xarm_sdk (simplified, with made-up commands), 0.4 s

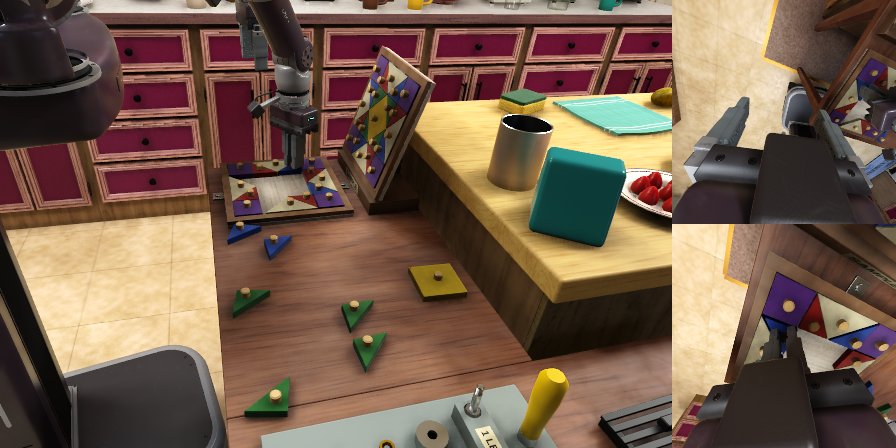R 463 59 38, 1 -1 -100, 41 -91 1, 12. L 450 283 196, 1 0 -100, 0 -100 0, 94. Base. Camera 132 -820 502, 37 74 -55, 91 -42 5
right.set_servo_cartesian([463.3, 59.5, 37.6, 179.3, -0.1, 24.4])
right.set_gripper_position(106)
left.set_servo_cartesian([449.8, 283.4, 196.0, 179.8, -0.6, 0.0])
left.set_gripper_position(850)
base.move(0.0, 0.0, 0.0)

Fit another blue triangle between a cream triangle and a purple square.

right.set_servo_cartesian([463.7, 61.2, 34.2, 179.3, -0.2, 24.4])
right.set_gripper_position(0)
left.set_servo_cartesian([449.7, 283.3, 196.1, 179.8, -0.6, 0.0])
base.move(-0.2, 0.0, 0.0)
